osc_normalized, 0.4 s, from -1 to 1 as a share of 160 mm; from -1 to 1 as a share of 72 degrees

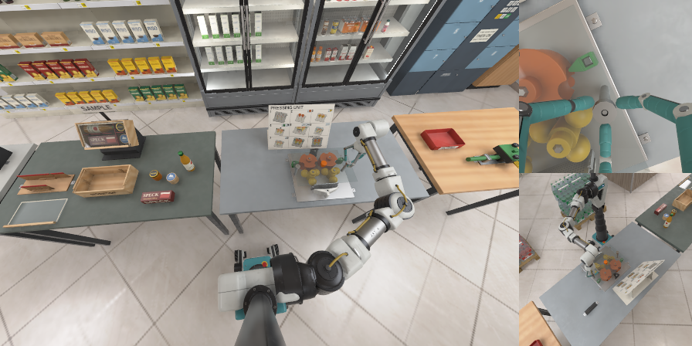R 566 -631 114, 0 0 -100, -83 -55 0, 32, tips 0 -23 199, 18 11 199, -20 11 199. Base. Camera 67 -21 1014, 48 -5 -88, -12 -99 -1

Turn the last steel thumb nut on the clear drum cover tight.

[0.000, -0.001, 0.001, 0.000, 0.001, 0.689, 0.58, 0.000, -0.013, 0.006, 0.019, 0.007, 0.006, -0.007, 0.006, 0.003, 0.000, 0.000, 0.000]
